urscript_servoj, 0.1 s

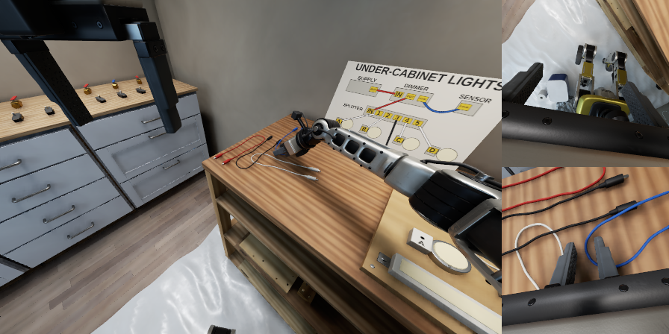R joints 72 15 -74 51 -92 45 -27, 668 -18 16, 43 56 -71, 79 -61 0, 26. L joints -13 136 53 116 -36 94 -124, 285 188 314, 0 0 -100, 0 -100 0, 110. Torso joints 397. Base. Head 8 41. Camera 123 12 398, 75 11 -66, 15 -99 0
servoj([1.2558, 0.2580, -1.2956, 0.8843, -1.6057, 0.7915, -0.4631]) # right
rq_move(196) # right
servoj([-0.2289, 2.3757, 0.9335, 2.0173, -0.6260, 1.6339, -2.1723]) # left
rq_move(0) # left
set_torso([0.397])
set_base([0.000, 0.000, 0.0000])
set_head([0.1482, 0.7171])

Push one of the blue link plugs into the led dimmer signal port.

rq_move(255) # right
set_base([0.000, 0.000, -0.0002])
